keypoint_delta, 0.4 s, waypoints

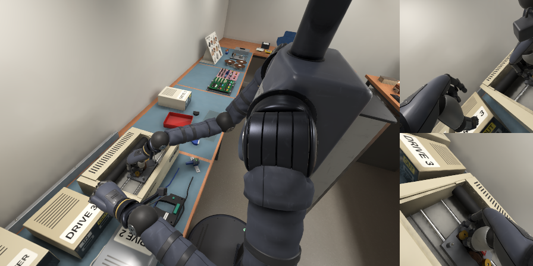R -215 703 539, 0 100 0, -100 0 1, 0, tips 5 39 125, 26 60 126, 7 45 70, -10 42 61, -22 41 56. L -254 584 339, -51 82 25, 64 56 -52, 40, tips 15 -9 124, 15 -84 126, 6 -44 74, -10 -40 66, -22 -39 60. Base. Camera 764, 6 63 77, 100 -10 0

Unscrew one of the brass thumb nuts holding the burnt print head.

R500501499505499500495499500t498494499i500505500m500500499r500500500l500500500 L500500500504503498498498503t500501500i500500500m500500500r500500500l500500500 B500500499
